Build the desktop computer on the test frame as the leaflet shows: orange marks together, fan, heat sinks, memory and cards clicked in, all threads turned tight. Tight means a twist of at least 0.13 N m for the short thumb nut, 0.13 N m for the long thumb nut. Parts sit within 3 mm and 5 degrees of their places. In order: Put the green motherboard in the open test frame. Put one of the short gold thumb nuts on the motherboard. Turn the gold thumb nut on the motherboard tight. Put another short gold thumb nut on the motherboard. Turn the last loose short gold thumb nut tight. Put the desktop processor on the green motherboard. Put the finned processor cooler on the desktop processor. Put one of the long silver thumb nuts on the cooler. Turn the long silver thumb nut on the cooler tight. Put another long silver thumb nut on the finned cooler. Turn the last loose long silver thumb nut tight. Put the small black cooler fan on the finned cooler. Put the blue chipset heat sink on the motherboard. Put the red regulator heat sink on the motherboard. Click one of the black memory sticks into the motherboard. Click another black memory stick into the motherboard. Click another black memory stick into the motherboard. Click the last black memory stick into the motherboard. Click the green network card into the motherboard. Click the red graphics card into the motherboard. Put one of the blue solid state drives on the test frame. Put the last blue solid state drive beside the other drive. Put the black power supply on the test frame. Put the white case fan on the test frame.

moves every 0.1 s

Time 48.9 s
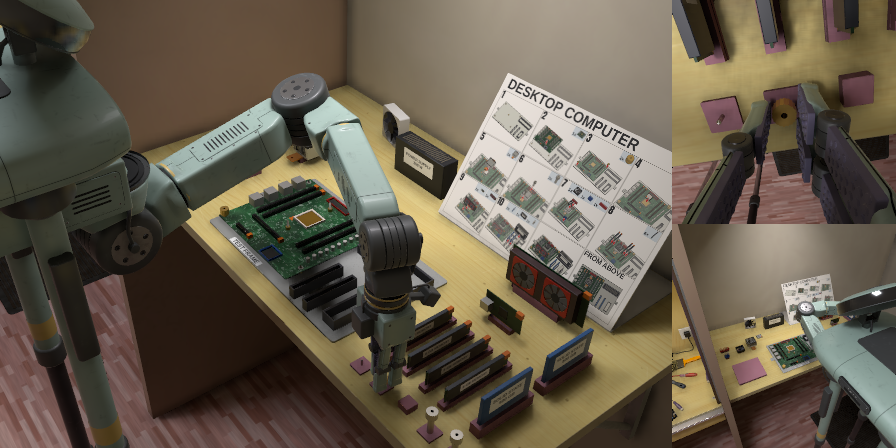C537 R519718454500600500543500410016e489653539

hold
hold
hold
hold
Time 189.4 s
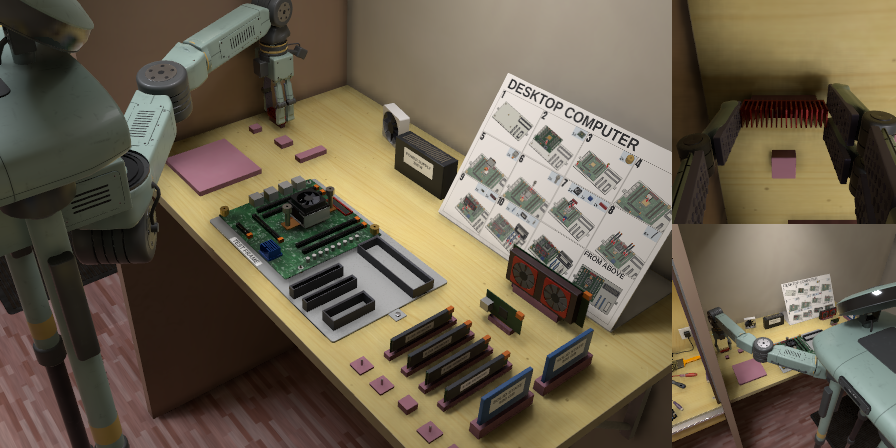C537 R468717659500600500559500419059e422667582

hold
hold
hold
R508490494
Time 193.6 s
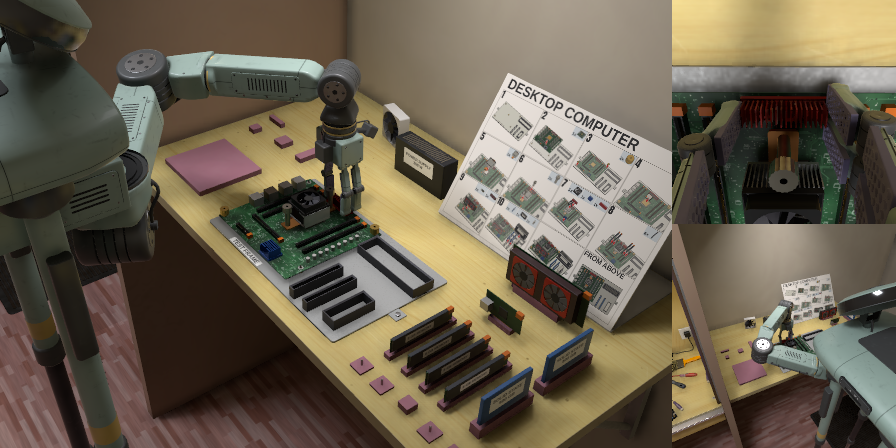C537 R504716568501600500559500419059e415661581

R500504500
R500502500499501501510
R500501500499501501508
hold
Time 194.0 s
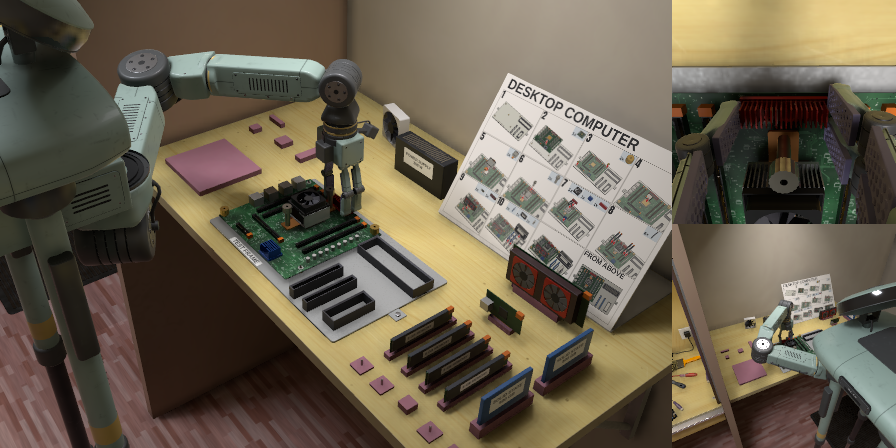C537 R504716568500600500558500419063e415661581

R500500500500500500500
R500498500
R500486500
R500473498
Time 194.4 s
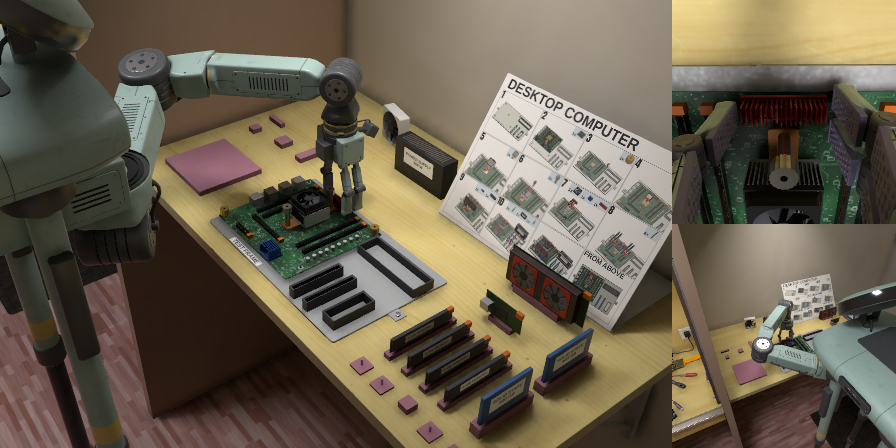C537 R504714568500600500558500419067e415660581

R503464490
R508463478500500500460
R515473461500500500460
R521484445500500500460
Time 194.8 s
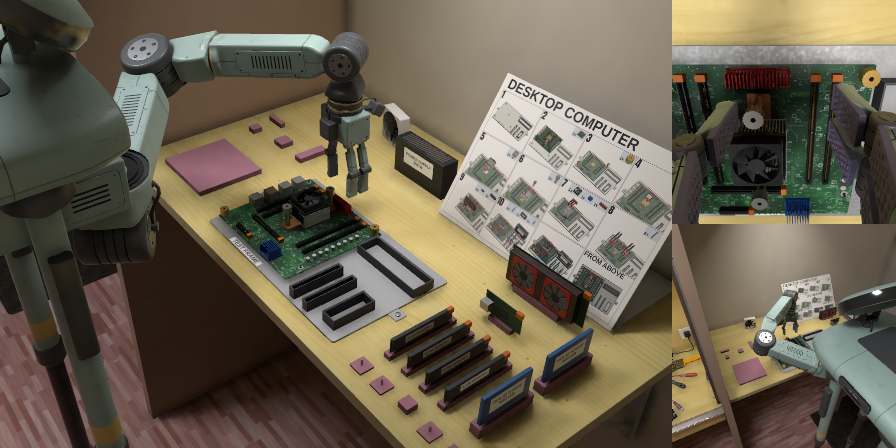C537 R507700558500600500558500419064e420652578

R524495437500500500460
R523500437500500500463
R523502437e545493488
R523502438
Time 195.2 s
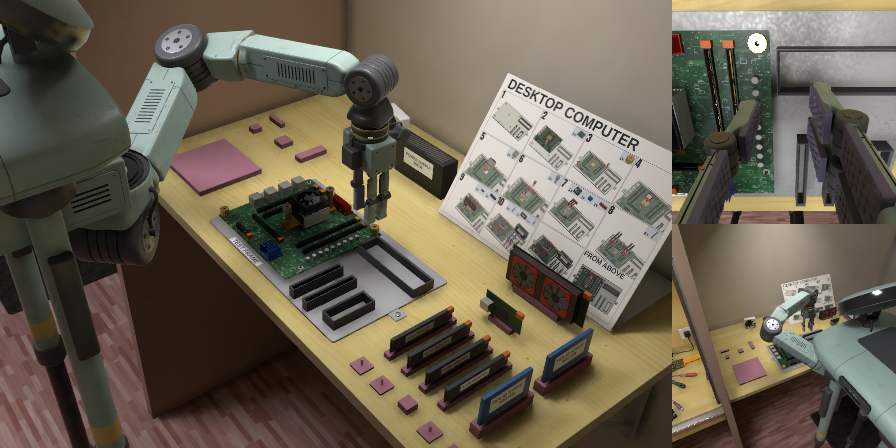C537 R516699535500600501558501419035e438646574

R523503438e550501483
R523503438e553509481
R523503438e552507476
R523503437e549500470
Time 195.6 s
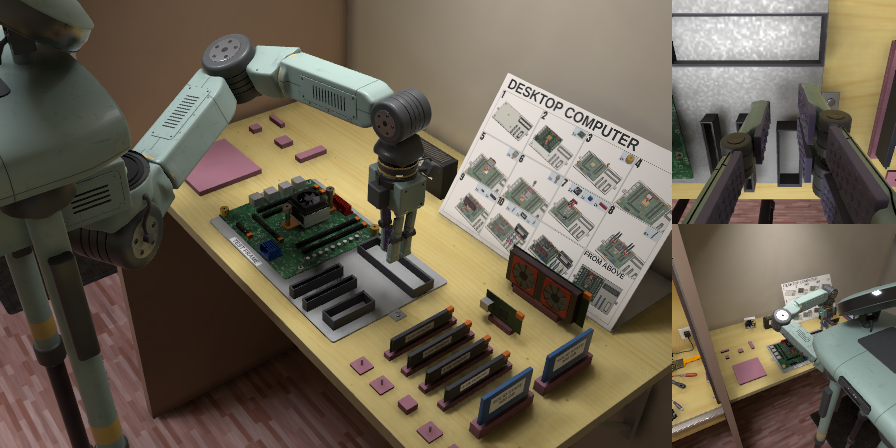C537 R527700504499600500558501419020e461647565

R523505438
R521509443
R515516460
R508520478
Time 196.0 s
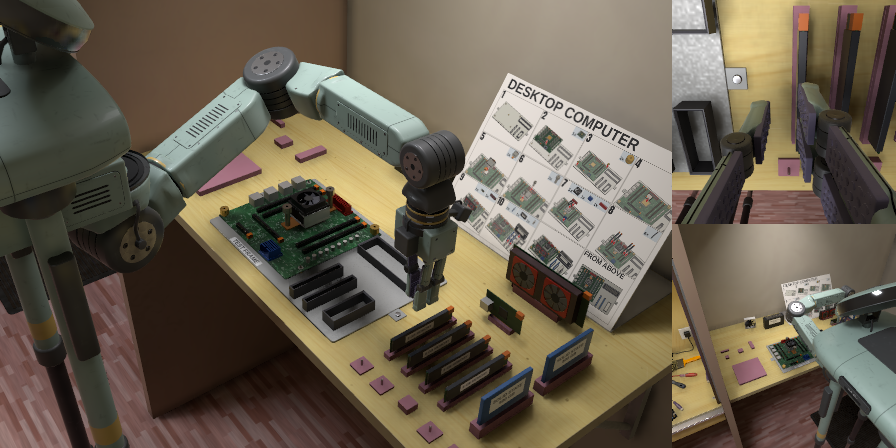C537 R535704481499600501558501419020e478647550

R504515491
hold
hold
hold
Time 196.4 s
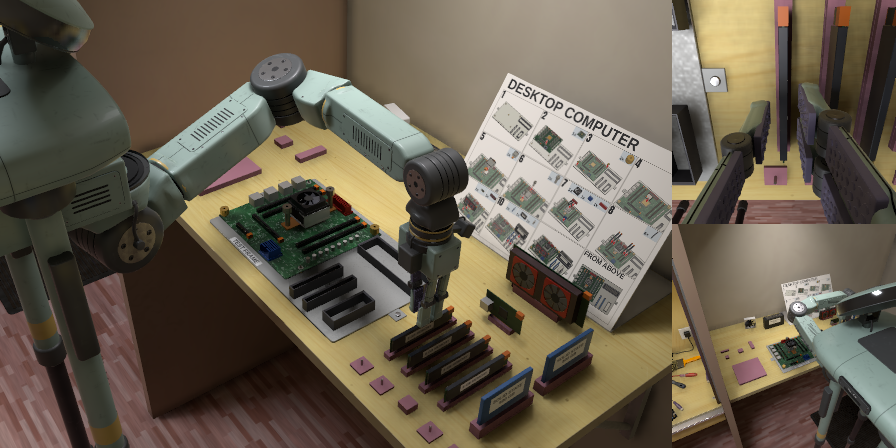C537 R536708478500600500558500419020e480649549

R501509502
R501518502
R501521501
R501518500500499500480
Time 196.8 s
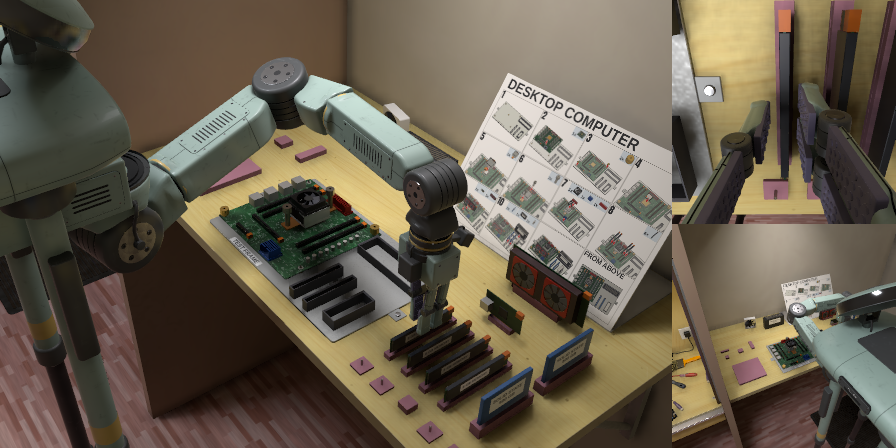C537 R537714479500600500558500419020e481651550

R500511500
hold
R500501500
hold
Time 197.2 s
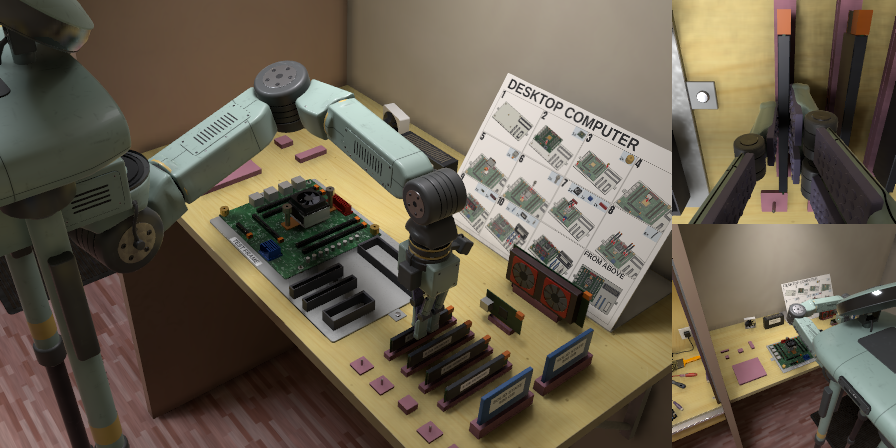C537 R537716479500600500559500419007e481653550

R500500500
hold
R500498501
R498487503
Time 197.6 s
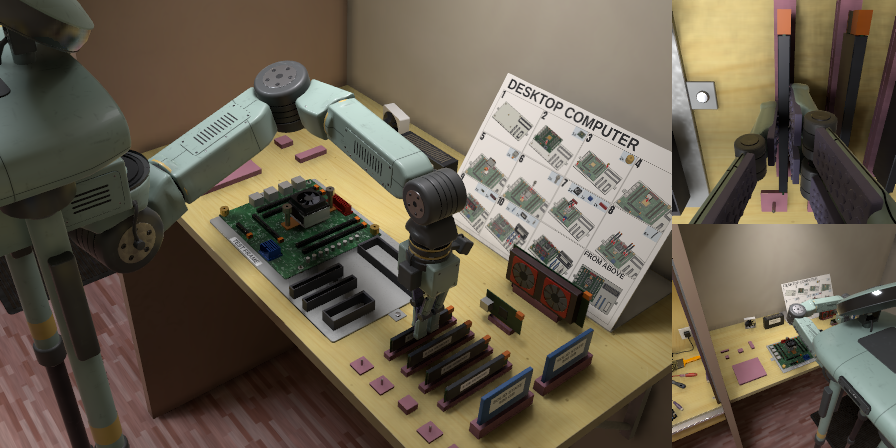C537 R537716479500600500559500419006e481652550

R495474508
R485468524
R475469540e463490529
R469477550
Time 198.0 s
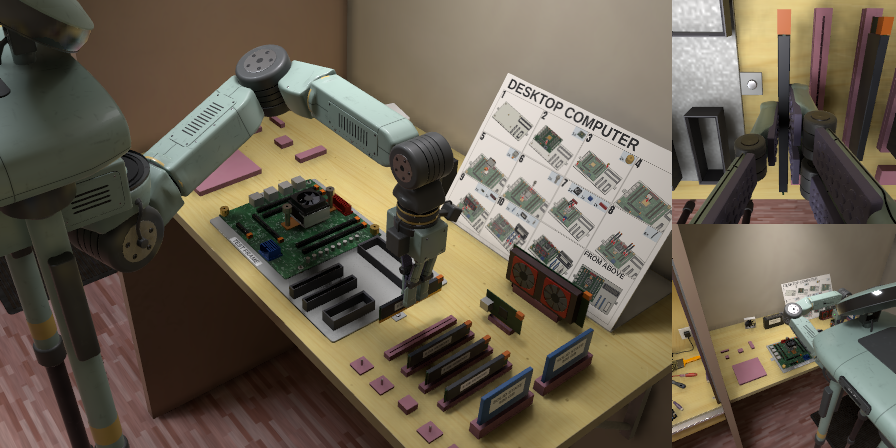C537 R531704488501600500559500419006e471647557

R466484553
R464489555
R464491555
R465492556e445510525
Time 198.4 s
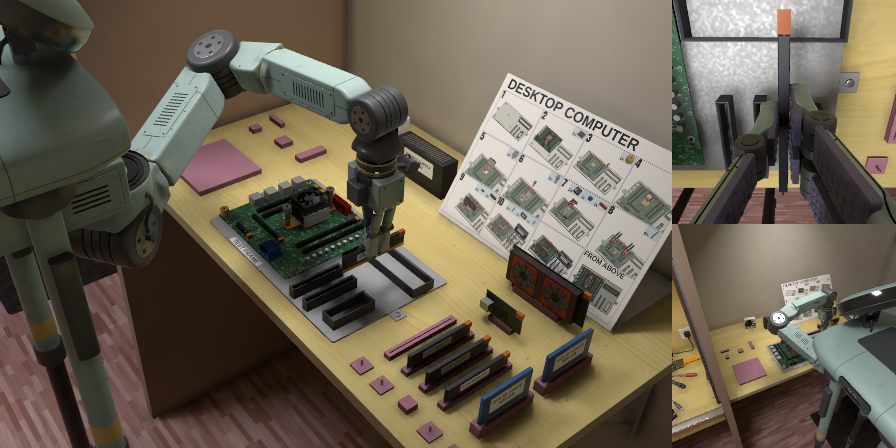C537 R516699512501600500559499419006e448647571

R465493556
R464493556
R464493556
R465495555e443507506
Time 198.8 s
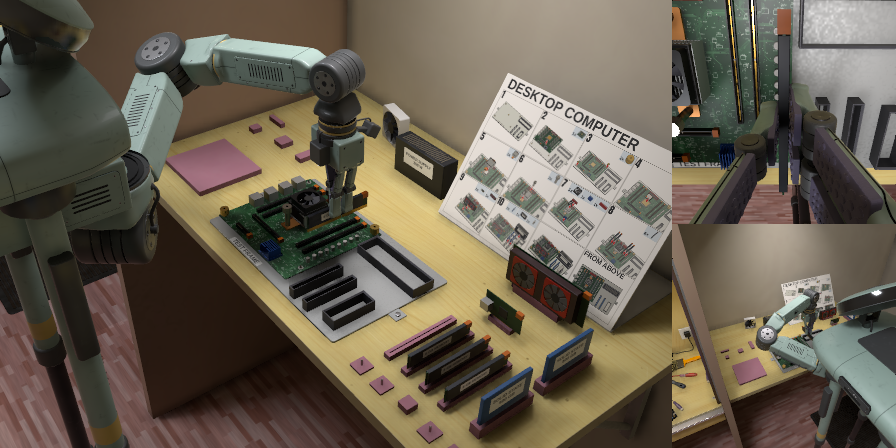C537 R501695536501600500559499419006e423652578

R465498556e442499499
R465502556e445502496
R465507555e449502493
R468518551e454503491
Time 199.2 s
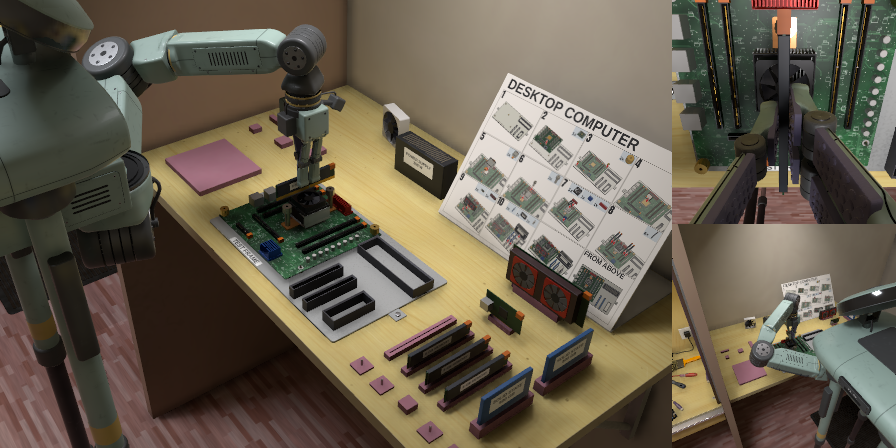C537 R486696559500600499559499419006e399654577

R471527545501501500500e462511493
R480533530
R492531514
R498520504
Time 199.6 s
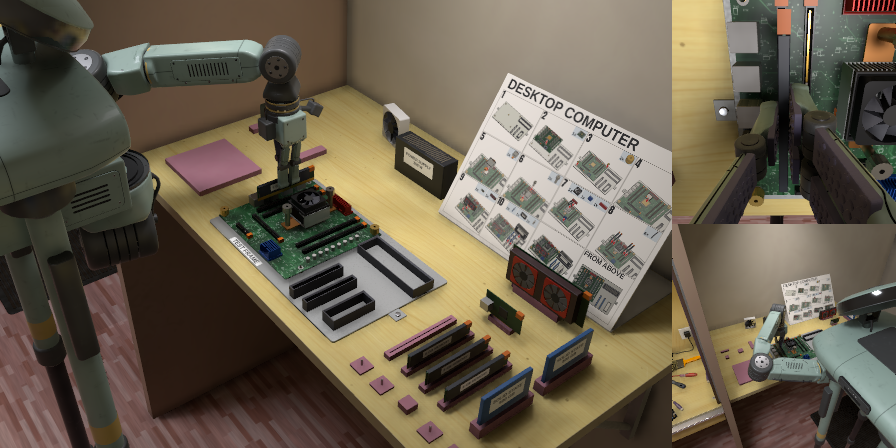C537 R478709573500600500558500419006e388660576

R500507500
hold
hold
R501502500
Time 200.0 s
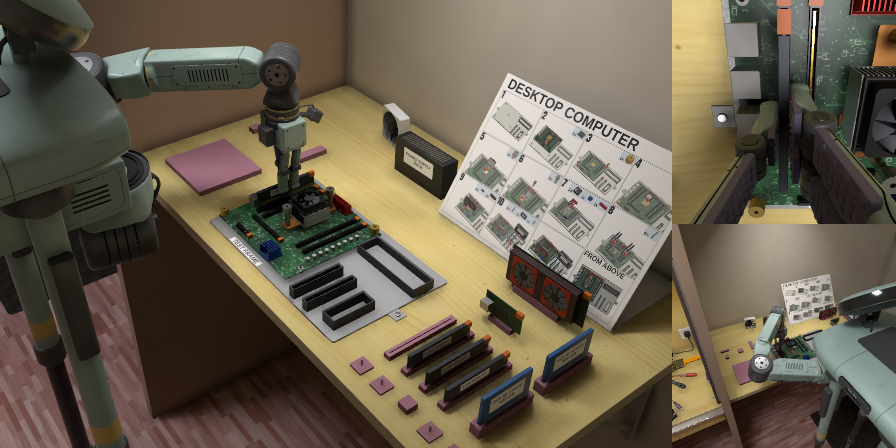C537 R477711573500600500558500419006e388660576

R501504501501499500500
R500505501
R500504500
R500504499
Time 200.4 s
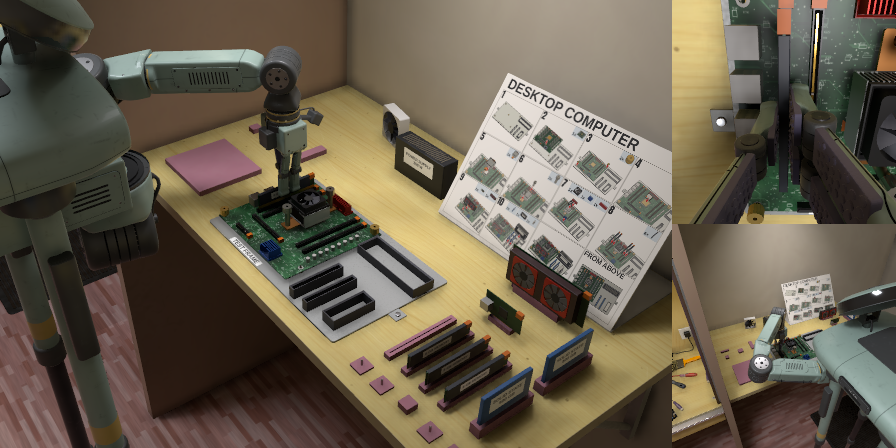C537 R478712573500600501559501419006e388661576

R500504500
R500505500
R501506500
R501508500
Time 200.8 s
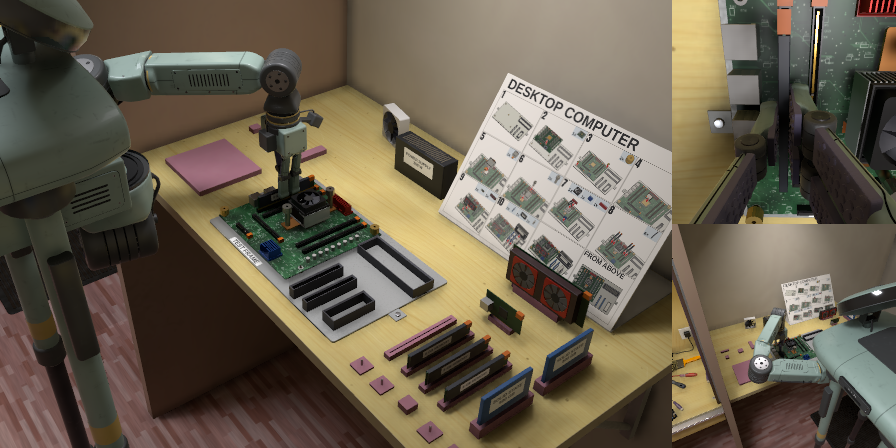C537 R478713573500600501559501419006e388661576

R500510501
R500512501
R501514501
hold
